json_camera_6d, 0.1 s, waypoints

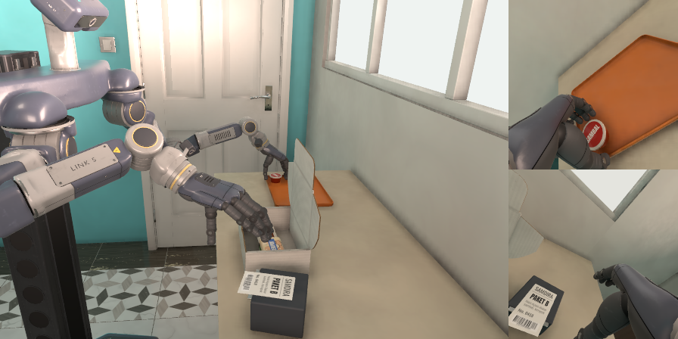R -29 121 710, 31 92 25, 91 -21 -36, 96, tips 15 -12 123, 21 106 124, 4 106 125, -13 107 122, -28 104 102. L 89 28 1533, -1 93 36, -99 3 -12, 66, tips 15 -6 125, 21 -87 125, 4 -87 125, -13 -89 122, -27 -89 109. Base. Camera 599, 2 -93 -36
{"right": {"position": [-0.029, 0.121, 0.710], "rotation": [0.279, -0.337, 0.899, 0.909, -0.210, -0.360], "gripper": 0.096, "thumb": [0.015, -0.012, 0.123], "index": [0.021, 0.106, 0.124], "middle": [0.004, 0.106, 0.125], "ring": [-0.013, 0.107, 0.122], "little": [-0.028, 0.104, 0.102]}, "left": {"position": [0.089, 0.028, 1.533], "rotation": [0.121, 0.354, -0.927, -0.993, 0.032, -0.117], "gripper": 0.066, "thumb": [0.015, -0.006, 0.125], "index": [0.021, -0.087, 0.125], "middle": [0.004, -0.087, 0.125], "ring": [-0.013, -0.089, 0.122], "little": [-0.027, -0.089, 0.109]}, "base": [0.000, 0.000, 0.000]}

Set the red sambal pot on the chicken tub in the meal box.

{"right": {"position": [-0.029, 0.121, 0.710], "rotation": [0.274, -0.332, 0.903, 0.910, -0.215, -0.355], "gripper": 0.096, "thumb": [0.015, -0.012, 0.123], "index": [0.021, 0.106, 0.124], "middle": [0.004, 0.106, 0.125], "ring": [-0.013, 0.107, 0.122], "little": [-0.028, 0.104, 0.102]}, "left": {"position": [0.088, 0.028, 1.534], "rotation": [0.121, 0.358, -0.926, -0.993, 0.034, -0.116], "gripper": 0.066, "thumb": [0.015, -0.006, 0.125], "index": [0.021, -0.087, 0.125], "middle": [0.004, -0.087, 0.126], "ring": [-0.013, -0.088, 0.122], "little": [-0.028, -0.090, 0.109]}, "base": [0.000, 0.001, -0.001]}
